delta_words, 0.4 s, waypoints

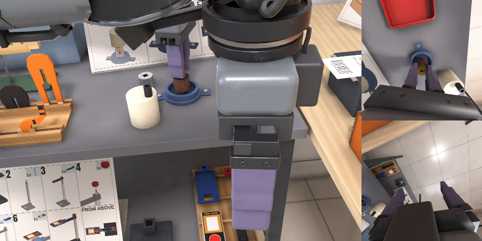R 42 230 227, 0 100 0, -12 0 -99, 94. L -30 342 635, 0 100 0, -33 0 -94, 23. Base. Camera 409, -5 60 80, 100 8 0

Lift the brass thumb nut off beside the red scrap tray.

R right 0 L up 3 ccw 16 close 23 B500500500
